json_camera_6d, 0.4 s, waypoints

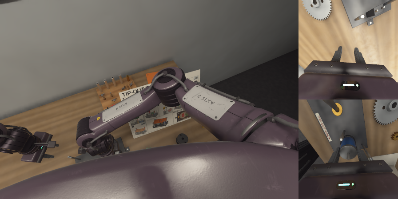R -174 258 642, 2 49 87, -23 -85 48, 51. L -449 239 614, 0 50 87, -9 86 -49, 39. Base. Head -10 60. Camera 1615, 0 -50 -87
{"right": {"position": [-0.174, 0.258, 0.642], "rotation": [-0.974, 0.205, -0.098, -0.227, -0.847, 0.482], "gripper": 0.051}, "left": {"position": [-0.449, 0.239, 0.614], "rotation": [0.996, 0.077, -0.042, -0.088, 0.865, -0.495], "gripper": 0.039}, "base": [0.000, 0.000, 0.000], "head": [-0.174, 1.047]}

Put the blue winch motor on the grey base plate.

{"right": {"position": [-0.173, 0.259, 0.645], "rotation": [-0.974, 0.205, -0.099, -0.227, -0.846, 0.482], "gripper": 0.041}, "left": {"position": [-0.449, 0.239, 0.614], "rotation": [0.997, 0.071, -0.040, -0.082, 0.865, -0.496], "gripper": 0.039}, "base": [0.000, 0.001, 0.000], "head": [-0.174, 1.047]}
